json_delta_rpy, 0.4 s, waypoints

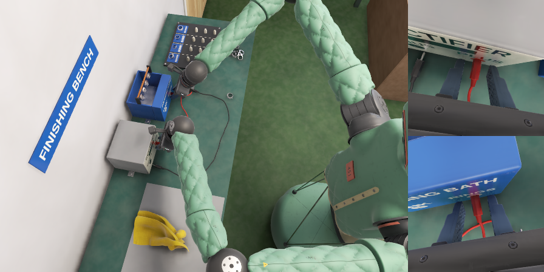R 773 -506 49, 51 -14 -85, -26 -97 0, 34. L 838 -265 50, 51 -14 -85, -25 -97 1, 34. Base. Camera 661 264 1187, -1 -43 -90, -100 6 -2

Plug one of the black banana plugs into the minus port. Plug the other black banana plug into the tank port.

{"right": {"position": {"x": -10.5, "y": 2.7, "z": 17.3}, "rotation": {"roll": 0.1, "pitch": 0.0, "yaw": 0.0}, "grip": 0.35}, "left": {"position": {"x": -10.1, "y": 2.5, "z": 17.9}, "rotation": {"roll": 0.0, "pitch": -0.1, "yaw": 0.0}, "grip": 0.33}}
